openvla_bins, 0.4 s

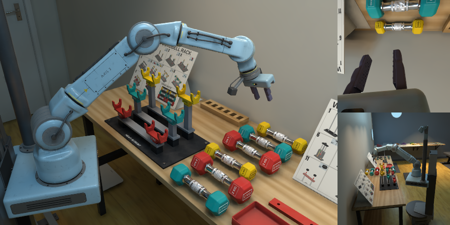R 322 -59 1164, 42 78 47, -63 -13 77, 41. Base. Camera 745, -2 -88 -47

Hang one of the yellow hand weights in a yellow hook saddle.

157 138 150 86 66 68 145 128 128 128
